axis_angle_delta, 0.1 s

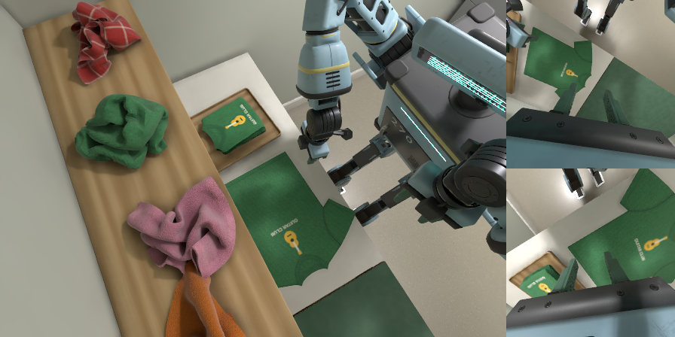R 351 -149 208, 0 0 -100, 27 96 0, 49. L 338 129 481, 0 0 -100, -28 96 0, 49. Base. Camera 683 82 1044, -17 -30 -94, -88 48 0

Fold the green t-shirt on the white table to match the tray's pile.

right position: 0.3 -1.4 -0.8; rotation: 0.00 0.00 -1.00 8.5
left position: -0.2 -0.4 -4.0; rotation: -0.03 0.01 1.00 8.5; gripper: 4.8
base: 0.0 0.0 0.0
